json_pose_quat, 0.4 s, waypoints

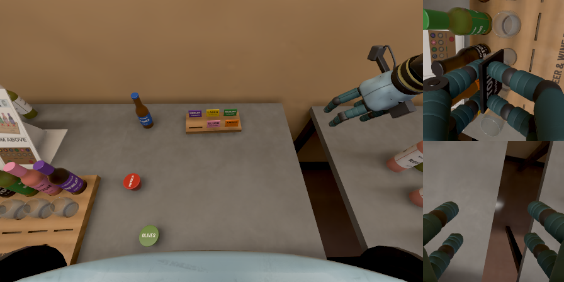R 421 -330 1125, 29 6 -96, 20 -98 -1, 66, tips 19 -41 131, 19 41 131, -19 41 131, -19 -41 131. L 199 658 1048, 41 -8 -91, -91 -9 -41, 0, tips 19 2 128, 19 -13 133, -19 -13 133, -19 1 125. Base. Head 0 57. Camera 120 1 1467, 54 0 -84, 0 -100 0
{"right": {"position": [0.421, -0.330, 1.125], "rotation": [0.017, -0.984, -0.098, -0.147], "gripper": 0.066, "thumb": [0.019, -0.041, 0.131], "index": [0.019, 0.041, 0.131], "middle": [-0.019, 0.041, 0.131], "ring": [-0.019, -0.041, 0.131]}, "left": {"position": [0.199, 0.658, 1.048], "rotation": [0.113, -0.715, 0.665, -0.185], "gripper": 0.000, "thumb": [0.019, 0.002, 0.128], "index": [0.019, -0.013, 0.133], "middle": [-0.019, -0.013, 0.133], "ring": [-0.019, 0.001, 0.125]}, "base": [0.000, 0.000, 0.000], "head": [0.002, 0.999]}

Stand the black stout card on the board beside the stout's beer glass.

{"right": {"ring": [-0.019, -0.042, 0.131]}, "left": {"position": [0.180, 0.679, 0.938], "rotation": [0.110, -0.717, 0.663, -0.186], "thumb": [0.019, -0.005, 0.124], "index": [0.019, -0.002, 0.129], "middle": [-0.019, -0.002, 0.130], "ring": [-0.019, -0.008, 0.121]}, "head": [0.003, 0.999]}
